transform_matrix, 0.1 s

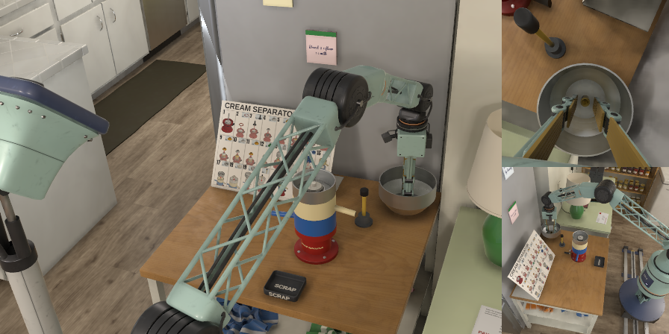R 811 -663 793, 0 1 -100, 97 -24 -1, 42. Base. Camera -825 -172 1992, 84 0 -54, -6 -100 -8
matrix: 0.243 0.970 -0.005 0.811 0.970 -0.243 0.007 -0.663 0.006 -0.007 -1.000 0.793; gripper: 0.042
base: 0.000 0.000 0.000

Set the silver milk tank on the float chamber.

matrix: 0.243 0.970 0.002 0.811 0.970 -0.243 0.003 -0.663 0.004 0.001 -1.000 0.782
